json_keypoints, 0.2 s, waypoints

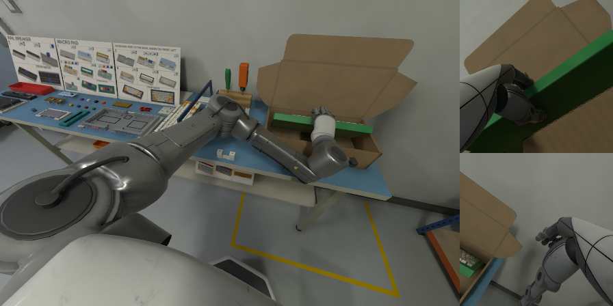R 727 -333 406, 17 4 -98, 96 20 17, 104, tips 9 -10 133, 25 112 135, 6 113 135, -11 113 131. L 726 -61 95, 75 16 -64, -63 -13 -77, 53, tips 17 -39 136, 23 -108 135, 5 -108 137, -14 -108 132. Base. Camera 127 33 483, 60 30 -74, 45 -89 0
{"right": {"points": [706.8, -337.6, 524.3, 667.5, -345.6, 395.4, 786.8, -320.8, 416.9], "thumb": [8.7, -10.1, 133.0], "index": [24.9, 112.4, 134.9], "middle": [6.5, 112.8, 135.3], "ring": [-11.4, 113.2, 131.3]}, "left": {"points": [635.5, -79.6, 172.2, 702.8, -65.7, 67.3, 748.5, -56.1, 123.1], "thumb": [16.5, -39.3, 136.1], "index": [23.3, -108.5, 134.9], "middle": [5.4, -108.0, 137.4], "ring": [-13.9, -108.4, 132.0]}, "base": [0.0, 0.0, 0.000]}

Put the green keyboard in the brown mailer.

{"right": {"points": [706.8, -337.2, 524.5, 667.5, -345.5, 395.6, 786.7, -320.6, 417.1], "thumb": [8.8, -9.9, 133.1], "index": [24.9, 112.2, 134.9], "middle": [6.5, 112.7, 135.4], "ring": [-11.4, 113.0, 131.4]}, "left": {"points": [636.1, -79.1, 172.1, 701.4, -65.5, 64.9, 750.8, -55.1, 125.2], "thumb": [18.5, -49.3, 134.1], "index": [24.3, -125.5, 128.9], "middle": [5.4, -126.0, 133.4], "ring": [-15.9, -125.4, 127.0]}}
